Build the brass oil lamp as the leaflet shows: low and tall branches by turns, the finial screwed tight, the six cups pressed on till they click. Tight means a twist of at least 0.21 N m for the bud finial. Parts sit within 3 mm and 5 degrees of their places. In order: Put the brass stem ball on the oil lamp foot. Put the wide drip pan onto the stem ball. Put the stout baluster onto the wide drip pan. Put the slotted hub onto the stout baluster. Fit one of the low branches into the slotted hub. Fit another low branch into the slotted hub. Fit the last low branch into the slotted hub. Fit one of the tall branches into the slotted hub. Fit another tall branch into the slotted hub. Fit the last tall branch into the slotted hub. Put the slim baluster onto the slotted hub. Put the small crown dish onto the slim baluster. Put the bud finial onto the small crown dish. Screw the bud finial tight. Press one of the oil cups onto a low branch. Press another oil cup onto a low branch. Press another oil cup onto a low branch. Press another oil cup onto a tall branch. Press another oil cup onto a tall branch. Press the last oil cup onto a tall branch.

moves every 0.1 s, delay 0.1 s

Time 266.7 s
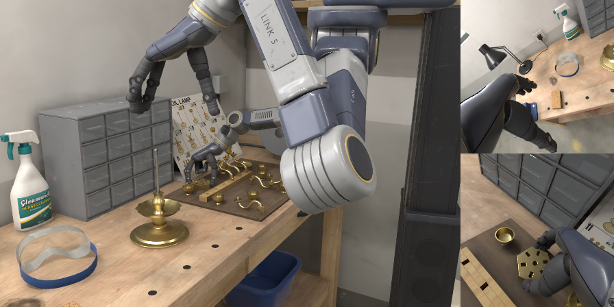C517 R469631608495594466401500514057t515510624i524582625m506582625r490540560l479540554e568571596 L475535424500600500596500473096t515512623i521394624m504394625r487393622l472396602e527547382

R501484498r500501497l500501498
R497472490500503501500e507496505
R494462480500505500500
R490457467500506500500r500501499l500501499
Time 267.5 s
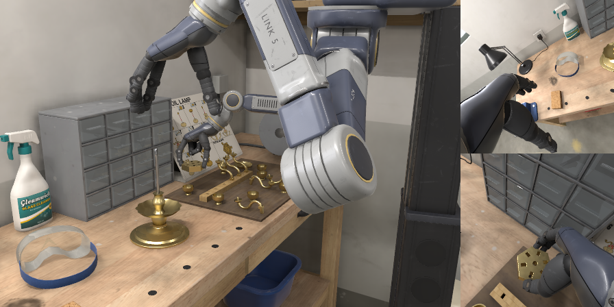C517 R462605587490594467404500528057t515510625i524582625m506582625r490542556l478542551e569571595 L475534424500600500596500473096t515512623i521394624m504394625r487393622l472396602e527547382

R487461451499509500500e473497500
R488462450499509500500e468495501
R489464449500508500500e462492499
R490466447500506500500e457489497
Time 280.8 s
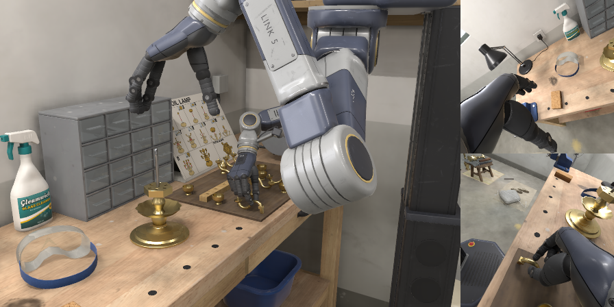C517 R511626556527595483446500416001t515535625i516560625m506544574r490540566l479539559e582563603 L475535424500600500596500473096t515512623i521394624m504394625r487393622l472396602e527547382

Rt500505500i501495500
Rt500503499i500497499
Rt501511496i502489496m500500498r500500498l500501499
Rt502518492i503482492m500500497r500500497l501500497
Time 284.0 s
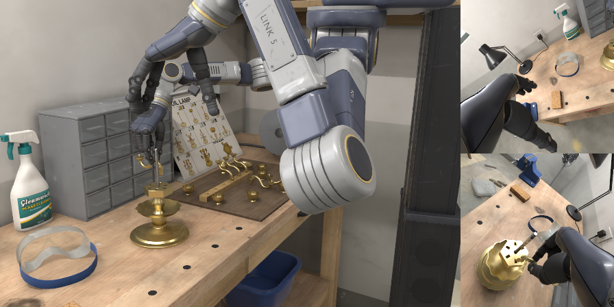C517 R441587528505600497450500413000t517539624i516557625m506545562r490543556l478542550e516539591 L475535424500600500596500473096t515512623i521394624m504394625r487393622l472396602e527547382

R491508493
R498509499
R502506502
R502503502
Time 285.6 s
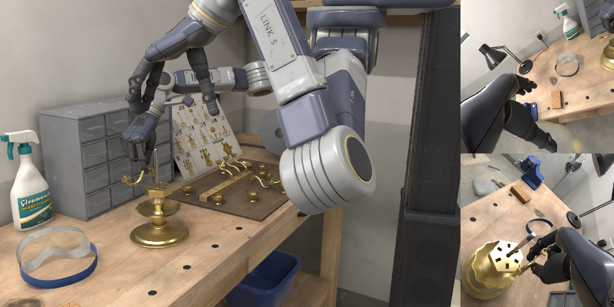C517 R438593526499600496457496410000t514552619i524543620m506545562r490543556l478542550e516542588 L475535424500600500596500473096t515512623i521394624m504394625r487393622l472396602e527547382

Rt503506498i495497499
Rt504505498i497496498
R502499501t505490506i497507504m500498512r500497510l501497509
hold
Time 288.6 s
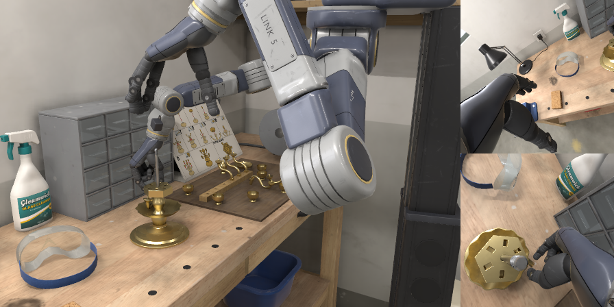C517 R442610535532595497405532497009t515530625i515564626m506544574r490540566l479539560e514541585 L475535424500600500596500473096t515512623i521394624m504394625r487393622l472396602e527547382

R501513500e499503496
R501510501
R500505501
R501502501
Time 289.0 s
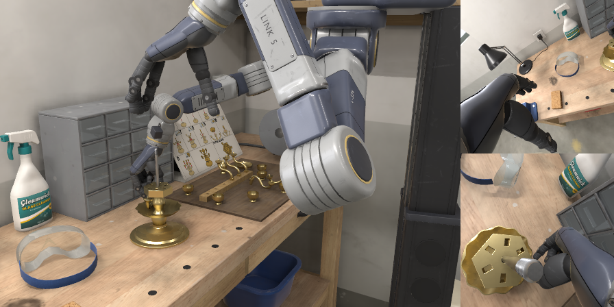C517 R442615535532595497405532497009t515530625i515563626m506544574r490540566l479539560e513542584 L475535424500600500596500473096t515512623i521394624m504394625r487393622l472396602e527547382

hold
hold
Rt500506500i501494500
hold
R502500501t500506500i501493500
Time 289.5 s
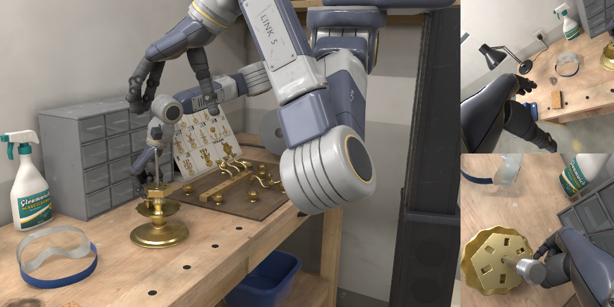C517 R442615535532595497405532497003t515534625i516560626m506544574r490540566l479539560e513542584 L475535424500600500596500473096t515512623i521394624m504394625r487393622l472396602e527547382

Rt500506500i501493500
R502499501t500506500i501495500
Rt500507498i501492497l500501499
Rt501514494i502484493m500500497r500500497l501501498
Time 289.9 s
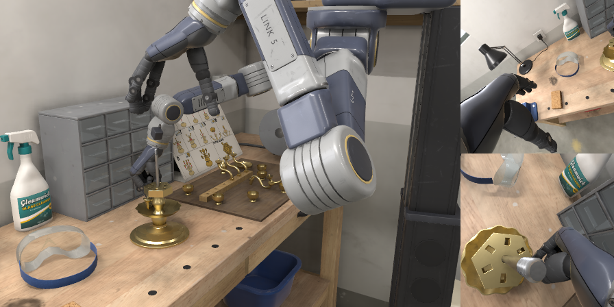C517 R442615535532595497405532497000t515536626i516556627m506544574r490540566l479539560e513542584 L475535424500600500596500473096t515512623i521394624m504394625r487393622l472396602e527547382

Rt502522490i504478489l501500497
Rm500500497r500500497l501500497
Rt502524491i504477490m500500497r500500497
Rm500500497r500500497l501500498
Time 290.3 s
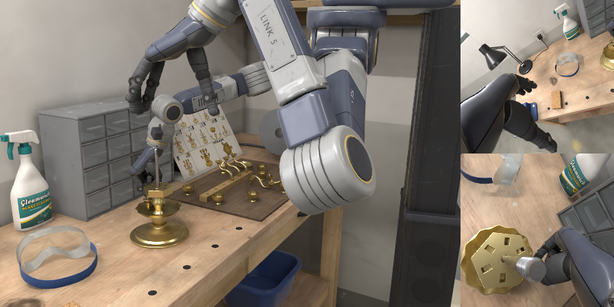C517 R442615535532595497405532497000t515538624i516555626m506544570r490540562l479539556e513542584 L475535424500600500596500473096t515512623i521394624m504394625r487393622l472396602e527547382

Rm500500497l500500498
Rm500500497r500500497l500500498
hold
Rt503521492i503475489m500500497r500501497l500501498
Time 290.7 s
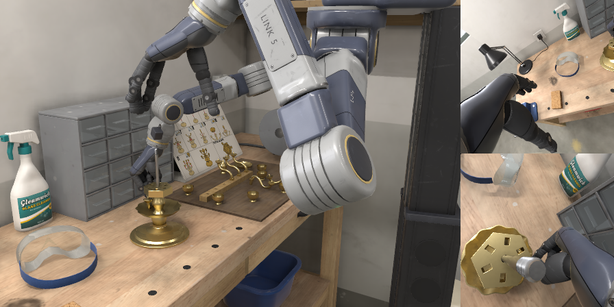C517 R442615535532595497405532497000t515539624i517556627m506544567r490540559l479539554e513542584 L475535424500600500596500473096t515512623i521394624m504394625r487393622l472396602e527547382

hold
Rm500500497r500501498l500501498
hold
R500497500
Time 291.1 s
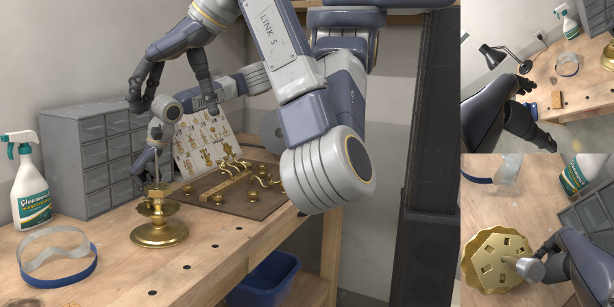C517 R442615535532595497405532497000t515538624i517556626m506544564r490541557l478541552e513542584 L475535424500600500596500473096t515512623i521394624m504394625r487393622l472396602e527547382

R499495500m500501499r500501499l500501499
R496495501
R494496501
R493495500
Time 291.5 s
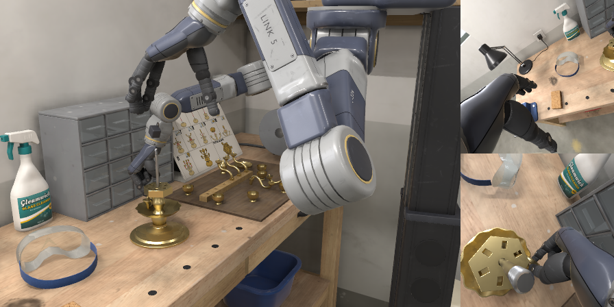C517 R440613535532595497405532497000t515538624i517556626m506545563r490542556l478541551e512541583 L475535424500600500596500473096t515512623i521394624m504394625r487393622l472396602e527547382

R493494500
R493493500
R493490500
R494486501
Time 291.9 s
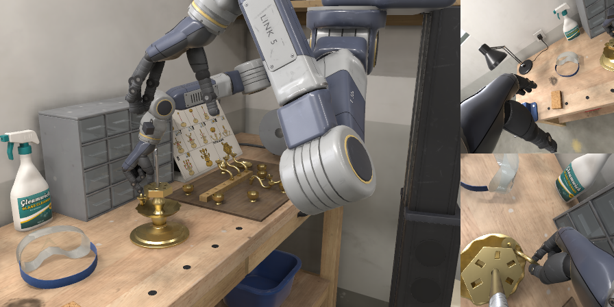C517 R437611535532595497405532497000t515538624i517556626m506545563r490542556l478541551e510540581 L475535424500600500596500473096t515512623i521394624m504394625r487393622l472396602e527547382

R495482501
R496479500
R497476500e496487501
R499472501e496485503
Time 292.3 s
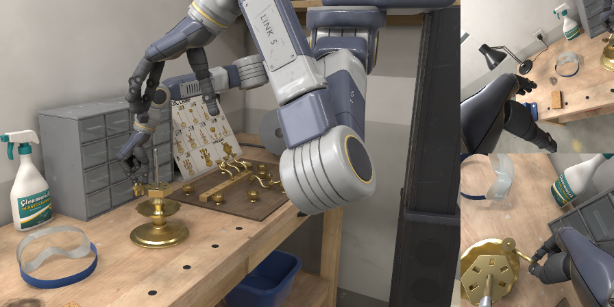C517 R434602535531595497405531497000t515538624i517556626m506545563r490542556l478541551e509535581 L475535424500600500596500473096t515512623i521394624m504394625r487393622l472396602e527547382

R501472501e498486504
R502477501
R502484501
hold
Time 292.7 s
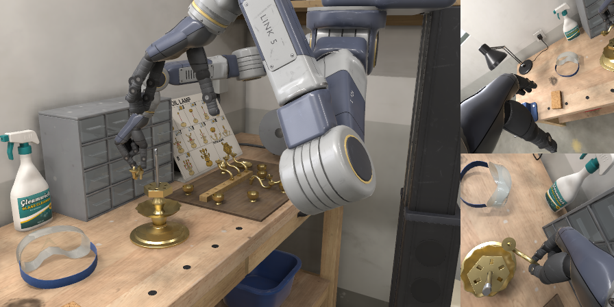C517 R434592535531595497405531497000t515538624i517556626m506545563r490542556l478541551e508531582 L475535424500600500596500473096t515512623i521394624m504394625r487393622l472396602e527547382

hold
R501499500500499500500t504522491r499501499
hold
hold
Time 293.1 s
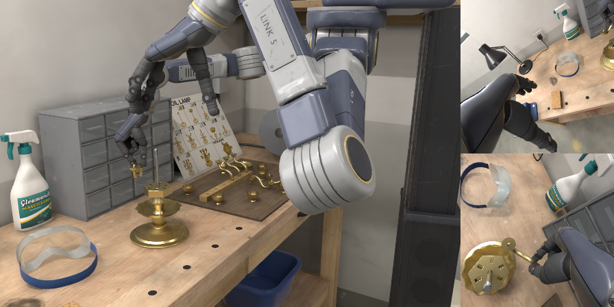C517 R434592534532595497405532496000t516538624i517556626m506545563r490543556l478542551e508530582 L475535424500600500596500473096t515512623i521394624m504394625r487393622l472396602e527547382

R502493501
R502487500
R503482492
R505480480501500500500
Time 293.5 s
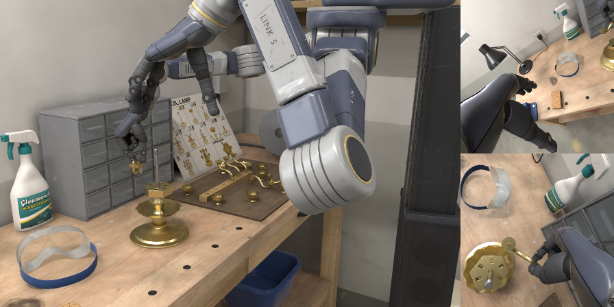C517 R434587533532595497405531496000t516538624i517556626m506545563r490543556l478542551e507529582 L475535424500600500596500473096t515512623i521394624m504394625r487393622l472396602e527547382

R511483465506499498500
R519490454510498497500e483485468
R526501456511498497500e486490469
R529510465510498497500e491499474
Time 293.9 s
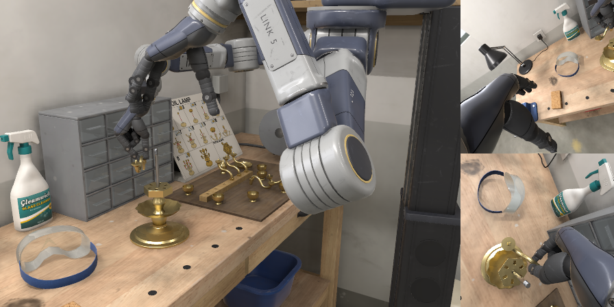C517 R442583516534593510406535499000t516538624i517556626m506545563r490543556l478542551e502524571 L475535424500600500596500473096t515512623i521394624m504394625r487393622l472396602e527547382

R522515480e495504484
R512516493502500499500
R505513500
R502509501
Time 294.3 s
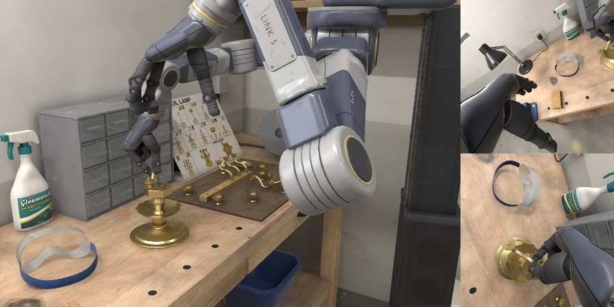C517 R448590511536592515407537500000t516538624i517555626m506545563r490543556l478542551e501526567 L475535424500600500596500473096t515512623i521394624m504394625r487393622l472396602e527547382

R501504500
hold
hold
hold
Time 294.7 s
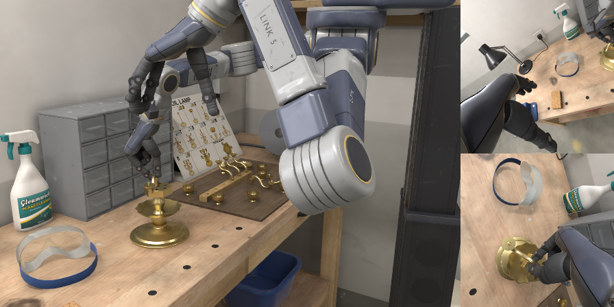C517 R448591510536592515407537500000t516538624i517555626m506545563r490543556l478542551e501526567 L475535424500600500596500473096t515512623i521394624m504394625r487393622l472396602e527547382

R501502504494500502500
R501504505490501502500
R502503505493501501500
hold
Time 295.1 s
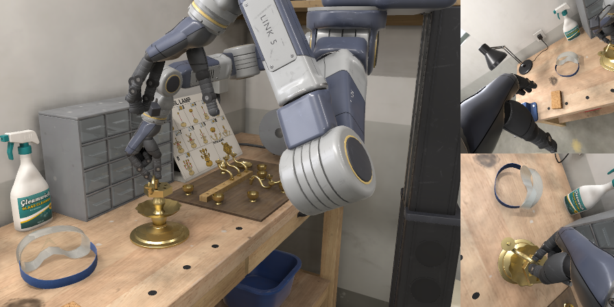C517 R448593511535593506406535497000t516538624i517555626m506545563r490543556l478542551e503529572 L475535424500600500596500473096t515512623i521394624m504394625r487393622l472396602e527547382

hold
hold
R501499500
hold
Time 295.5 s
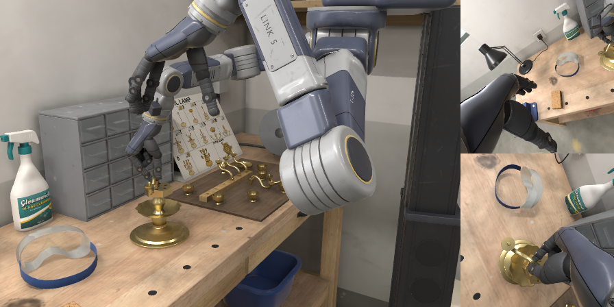C517 R448593511535594506406535497000t516538624i517555626m506545563r490543556l478542551e503529572 L475535424500600500596500473096t515512623i521394624m504394625r487393622l472396602e527547382

hold
R502499502499501501500
R502499502498501501500
R501500501
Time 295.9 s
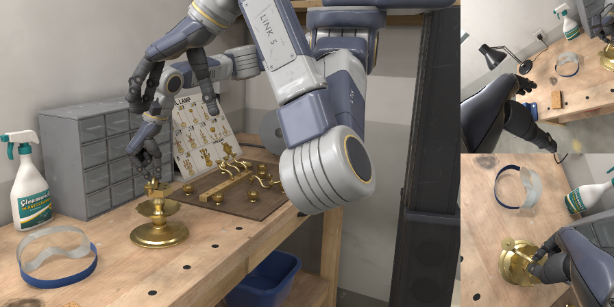C517 R448593512534594505406534497000t516538624i517555626m506545563r490543556l478542551e503530573 L475535424500600500596500473096t515512623i521394624m504394625r487393622l472396602e527547382

R501501500
R502502500
hold
R501500501
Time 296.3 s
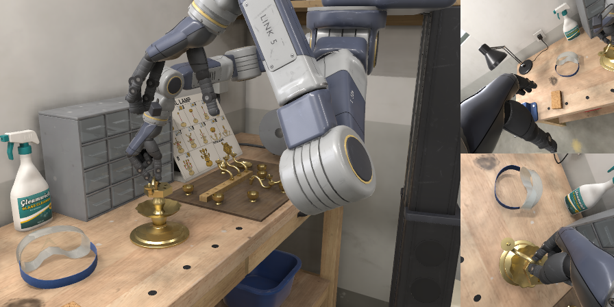C517 R448594511534594504406534497000t516538624i517555626m506545563r490543556l478542551e504530573 L475535424500600500596500473096t515512623i521394624m504394625r487393622l472396602e527547382

hold
hold
R502499501t501519492i503481491
hold
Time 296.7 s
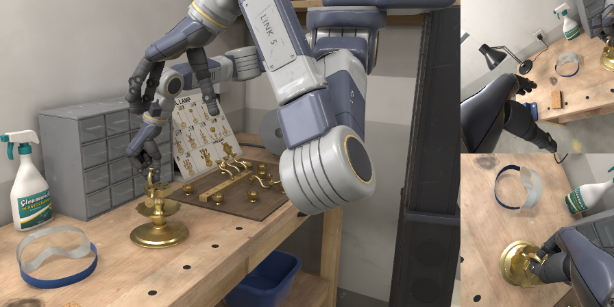C517 R447594511534594504406534497000t517541624i517551625m506545563r490543556l478542551e504530573 L475535424500600500596500473096t515512623i521394624m504394625r487393622l472396602e527547382

hold
R501499496
R501498491
R501497489
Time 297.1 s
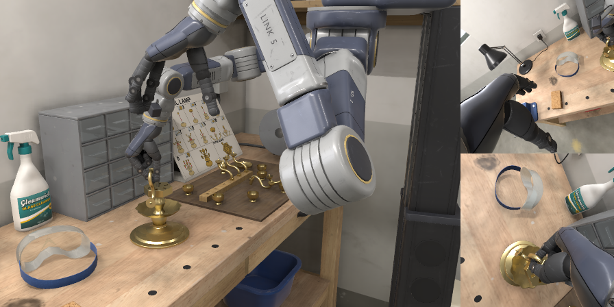C517 R448594509534594504406534497000t516542623i517551625m506545563r490543556l478542551e503530571 L475535424500600500596500473096t515512623i521394624m504394625r487393622l472396602e527547382

R502497489
R508499489499496501500
R515501491499493501500e501500503
R520502493499491500500e501500504
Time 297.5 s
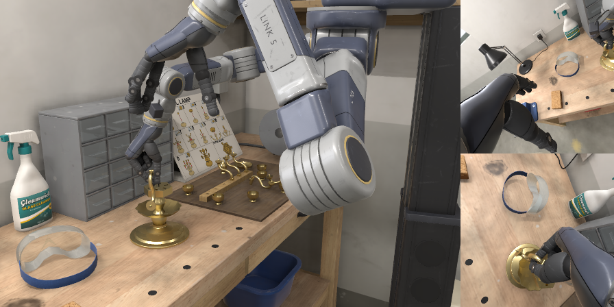C517 R450594504533594506406534492000t516542623i517551625m506545563r490543556l478542551e503530570 L475535424500600500596500473096t515512623i521394624m504394625r487393622l472396602e527547382

R521502494499490500500
R522502494499489500500
R523503495499489499500
R523503495499490499500
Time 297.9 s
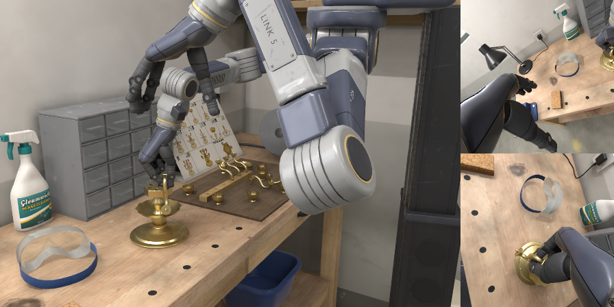C517 R459595502533594510409534477000t516542623i517551625m506545563r490543556l478542551e504532573 L475535424500600500596500473096t515512623i521394624m504394625r487393622l472396602e527547382

R522503494499490500500
R521504495499489500500e502502504
R521507495499489500500e502502504
R519510495499490500500
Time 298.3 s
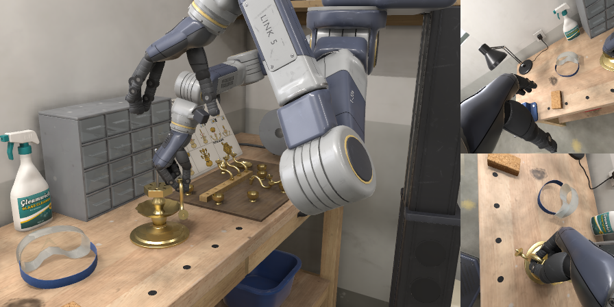C517 R468598500531594514414534462000t516542623i517551625m506545563r490543556l478542551e506534576 L475535424500600500596500473096t515512623i521394624m504394625r487393622l472396602e527547382

R517514496499490499500
R512517498500491500500
R508519499500493500500
R504520499499494500500
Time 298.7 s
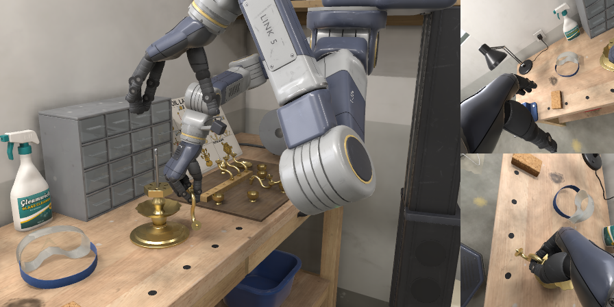C517 R473605498529594518420534451000t516542623i517551625m506545563r490543556l478542551e507538576 L475535424500600500596500473096t515512623i521394624m504394625r487393622l472396602e527547382

R503521500500495500500t503519492
R502521501500495500500e502507497
R501520500500496501500e501506496
R499516499500497501500
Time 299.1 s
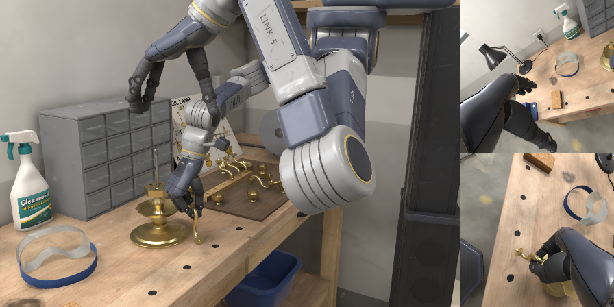C517 R474615498528594520424534445000t516542624i517551625m506545563r490543556l478542551e508541575 L475535424500600500596500473096t515512623i521394624m504394625r487393622l472396602e527547382

R497512498500498500500
R495509497500499499500
R494507495
R493505494
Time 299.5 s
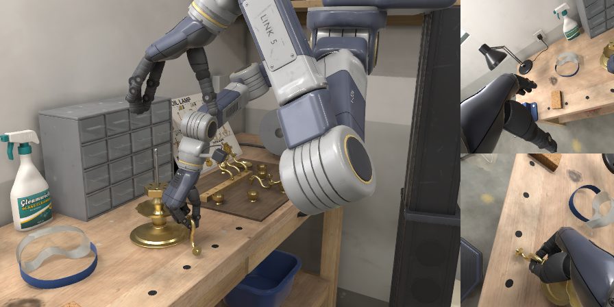C517 R471620497528594521425535443000t516542624i517551625m506545563r490543556l478542551e508544571 L475535424500600500596500473096t515512623i521394624m504394625r487393622l472396602e527547382

R492505493
R491505493499501501500
R491505493499500502500
R491506493499500502500
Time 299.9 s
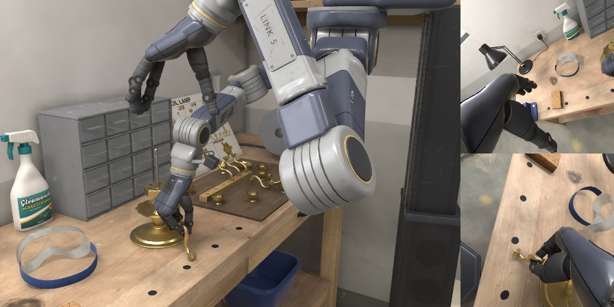C517 R467622493527594520425534443000t516542624i517551625m506545563r490543556l478542551e507545566 L475535424500600500596500473096t515512623i521394624m504394625r487393622l472396602e527547382

R491507493t501516494i503484493
R491509494t500509497i502490496
R492510494t500510496i502489495
R493510494t500508498i501491497
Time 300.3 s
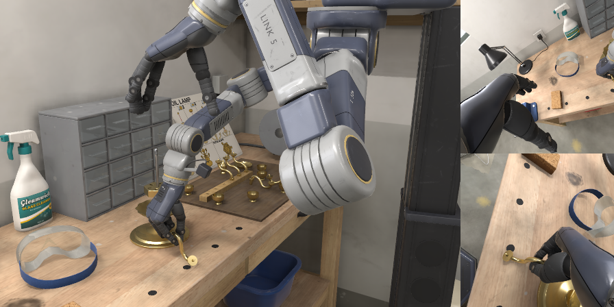C517 R462626490527594520425533443000t516541624i517551625m506545563r490543556l478542551e506546560 L475535424500600500596500473096t515512623i521394624m504394625r487393622l472396602e527547382

R495511495t500508497i501491497
R496511497
R497510498e500501491
R497508498499500501500
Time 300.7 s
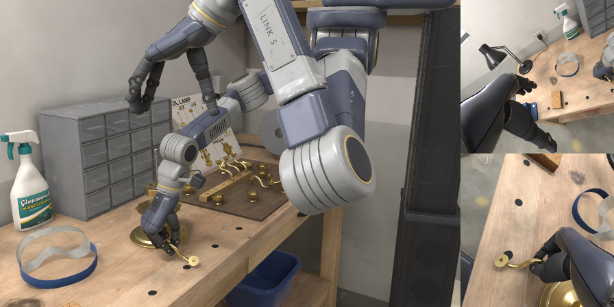C517 R460632488527594520425533443000t515541624i517551625m506545563r490543556l478542551e506548555 L475535424500600500596500473096t515512623i521394624m504394625r487393622l472396602e527547382

R498507499t501509497i502490496
R500504500
R501501500500500501500t501510497i502489496
hold
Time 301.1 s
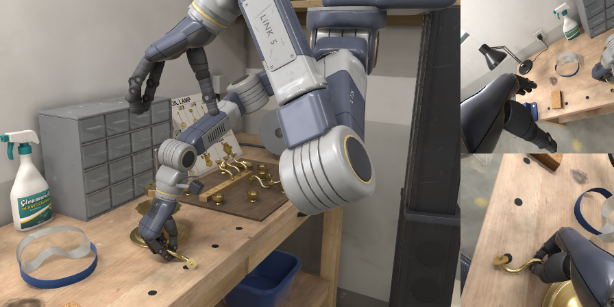C517 R459634487526595519424532443000t515541624i517551625m506545563r490543556l478542551e507549554 L475535424500600500596500473096t515512623i521394624m504394625r487393622l472396602e527547382

hold
hold
Rt501505498i501495498m500499503r500499502l500499501
R501498501t500495500i499506500m500498507r500498506l501498506
Rt500488500i498514500m500500508r501497507l501498505
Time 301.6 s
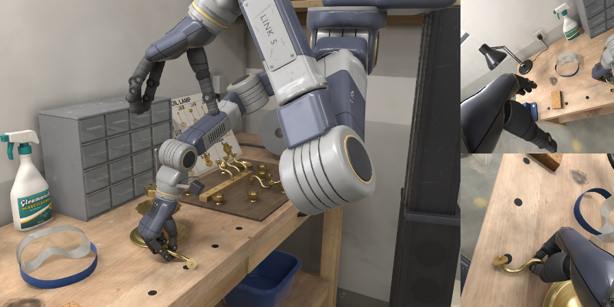C517 R459634487526595519424532443000t515541624i517551625m506545564r490542557l478541551e507549554 L475535424500600500596500473096t515512623i521394624m504394625r487393622l472396602e527547382

Ri498514500m500499508r500499507l501499507
Ri498512500m500499504
Rt500496500i499510500m500499503r500501503
Ri499509500r500500502
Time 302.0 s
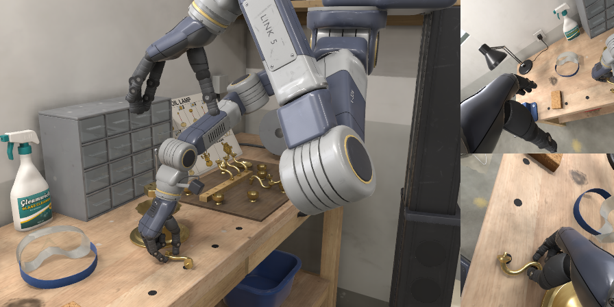C517 R459633487526595519424532443008t515530624i516562624m506543573r490540564l479539559e507548554 L475535424500600500596500473096t515512623i521394624m504394625r487393622l472396602e527547382

Ri499508501
hold
Ri498507502
hold
R501500501
R501500501
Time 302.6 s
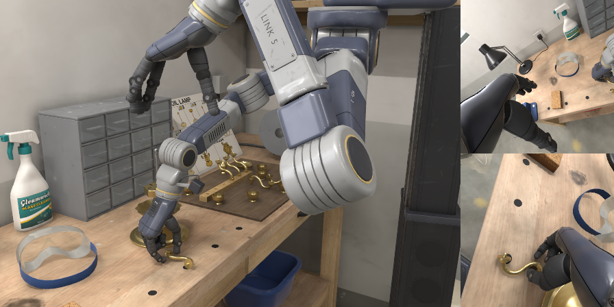C517 R459633487526595519424532443011t515528624i515566625m506543574r490540566l479539559e507548554 L475535424500600500596500473096t515512623i521394624m504394625r487393622l472396602e527547382

R501499501i499506502
R501498501
R501497501
R501494501i499503501
R502489500
